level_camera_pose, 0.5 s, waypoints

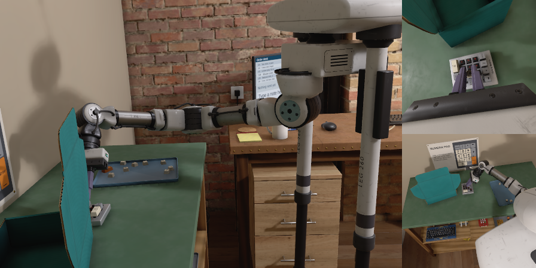R -328 413 940, -1 79 -61, -100 2 4, 13. Base. Camera 475, -1 27 96, 100 5 0
R418603485499579439400502504013 B500500500

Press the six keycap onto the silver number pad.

R418606485499580439400502503000
